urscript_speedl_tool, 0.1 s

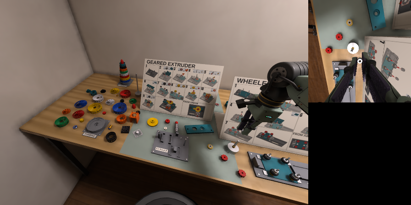R 370 401 297, 0 100 0, 24 0 97, 11. Base. Camera 522, 0 65 76, 100 0 0

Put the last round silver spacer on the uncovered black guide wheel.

speedl(in_tool([0.000, 0.000, 0.000, 0.00, 0.00, 0.00]), a=5)
rq_move(238)
set_base([-0.048, -0.169, 0.00])
